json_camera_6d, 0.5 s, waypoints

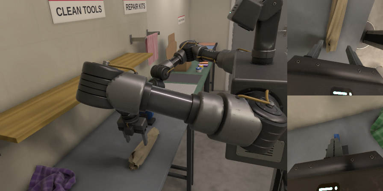R -70 60 1268, -67 53 53, 37 -38 85, 1. L -29 192 903, 17 80 57, 92 8 -37, 70. Base. Camera 637, -8 -92 -38
{"right": {"position": [-0.070, 0.060, 1.268], "rotation": [-0.650, -0.757, -0.062, 0.367, -0.384, 0.847], "gripper": 0.001}, "left": {"position": [-0.029, 0.192, 0.903], "rotation": [0.343, -0.593, 0.729, 0.925, 0.075, -0.373], "gripper": 0.070}, "base": [0.000, 0.000, 0.000]}

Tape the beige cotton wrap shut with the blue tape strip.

{"right": {"position": [-0.067, 0.056, 1.266], "rotation": [-0.649, -0.759, -0.059, 0.373, -0.384, 0.844], "gripper": 0.004}, "left": {"position": [-0.029, 0.192, 0.903], "rotation": [0.342, -0.594, 0.728, 0.925, 0.075, -0.373], "gripper": 0.070}, "base": [0.000, 0.000, 0.000]}
